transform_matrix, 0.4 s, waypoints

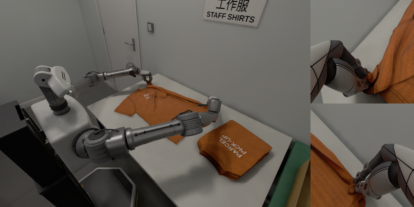R 908 -300 41, 31 15 -94, 85 40 34, 0, tips 17 43 135, 26 54 136, 2 52 135, -12 50 131. L 835 291 40, 22 -13 -97, -83 49 -26, 0, tips 17 -43 134, 26 -55 136, 7 -53 136, -11 -51 131. Base. Camera 4 -648 792, 54 56 -63, 71 -70 -2
right matrix: -0.422 0.852 0.311 0.908 0.907 0.396 0.146 -0.300 0.001 0.343 -0.939 0.041; gripper: 0.000; thumb: 0.017 0.043 0.135; index: 0.026 0.054 0.136; middle: 0.002 0.052 0.135; ring: -0.012 0.050 0.131
left matrix: -0.509 -0.832 0.221 0.835 -0.861 0.492 -0.133 0.291 0.002 -0.258 -0.966 0.040; gripper: 0.000; thumb: 0.017 -0.043 0.134; index: 0.026 -0.055 0.136; middle: 0.007 -0.053 0.136; ring: -0.011 -0.051 0.131
base: 0.000 0.000 0.000

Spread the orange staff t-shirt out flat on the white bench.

right matrix: -0.421 0.852 0.311 0.908 0.907 0.396 0.144 -0.300 0.000 0.342 -0.940 0.040; gripper: 0.059; thumb: 0.012 0.010 0.134; index: 0.026 0.091 0.135; middle: 0.007 0.090 0.135; ring: -0.012 0.086 0.132
left matrix: -0.510 -0.831 0.222 0.835 -0.860 0.493 -0.130 0.292 -0.002 -0.257 -0.966 0.040; gripper: 0.057; thumb: 0.012 -0.010 0.133; index: 0.026 -0.088 0.135; middle: 0.006 -0.089 0.136; ring: -0.011 -0.087 0.133
